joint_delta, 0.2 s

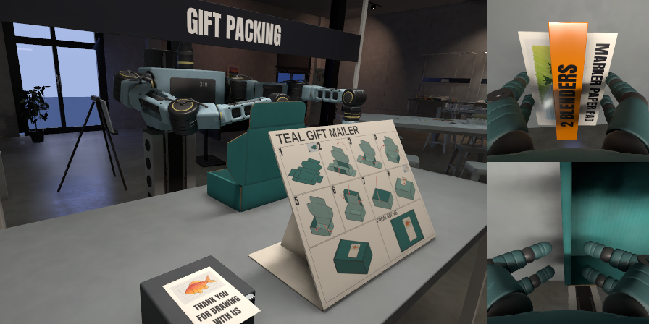R joints 71 -13 -70 62 61 -102 157, 459 121 60, 0 0 -100, 3 -100 0, 35, tips 19 -26 110, 19 26 110, -19 26 110, -19 -26 110. L joints 89 66 -90 74 89 -89 94, 515 466 80, 0 0 -100, -7 -100 0, 99, tips 19 57 132, 19 -58 132, -19 -58 132, -19 57 132. Torso joints 602. Base. Camera 1175 -595 349, -75 61 -26, 62 78 3

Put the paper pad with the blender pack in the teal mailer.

R551509475510566499520501t500500500i500501500m500501500r500499500 L506510503562501490498485t500478503i500533502m500534502r500467502 B500500500
